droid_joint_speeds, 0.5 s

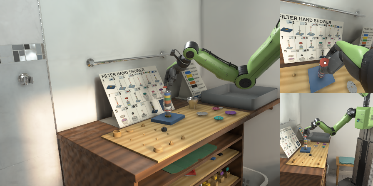R joints 25 29 101 -95 75, 582 -397 191, 35 11 -93, 29 -96 0, 24, tips 16 19 125, 15 71 125, 6 45 62, -10 43 56. Torso joints 741. Base. Camera 610 853 427, 9 -97 -21, -100 -8 -6

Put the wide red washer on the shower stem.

[-0.03, 0.00, -0.01, 0.05, 0.01, 0.92, 0.000, 0.000, 0.000, 0.000, 0.000, 0.000, 0.000, 0.000, 0.000, 0.000, 0.000, 0.000, 0.000, 0.000, 0.000, 0.000]
